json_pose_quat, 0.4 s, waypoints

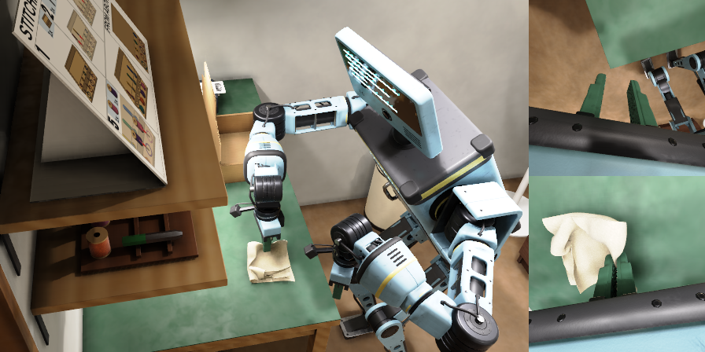R 516 10 41, 0 9 -100, -7 -99 -9, 3. L 411 245 113, 0 0 -100, -60 -80 0, 30. Base. Camera 904 947 1255, -27 -68 -68, -94 32 5
{"right": {"position": [0.516, 0.010, 0.041], "rotation": [0.045, -0.998, 0.036, 0.001], "gripper": 0.003}, "left": {"position": [0.411, 0.245, 0.113], "rotation": [0.002, 0.949, -0.315, -0.002], "gripper": 0.030}, "base": [0.000, 0.000, 0.000]}

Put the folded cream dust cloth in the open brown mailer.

{"right": {"position": [0.514, -0.039, 0.103], "rotation": [0.044, -0.998, 0.036, 0.003], "gripper": 0.005}}
